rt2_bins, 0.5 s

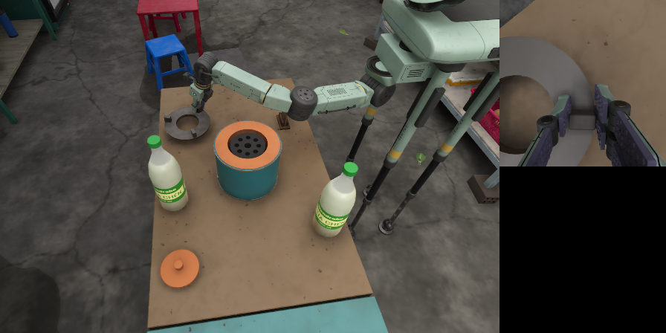R 941 -110 65, 24 -24 -94, -66 -75 2, 26. Base. Camera 865 914 919, -9 -62 -78, -99 14 1

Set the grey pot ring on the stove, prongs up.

0 125 135 142 130 126 133 252 128 128 128
